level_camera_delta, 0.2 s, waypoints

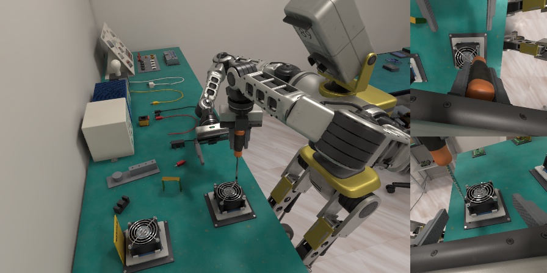R 30 569 654, 23 38 -90, -97 0 -25, 110. L 82 470 598, 0 100 0, 100 0 0, 29. Base. Camera 694, -2 59 81, 100 3 0

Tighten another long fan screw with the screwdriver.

R500500500499500500500 L500500500500445500471 B500500500
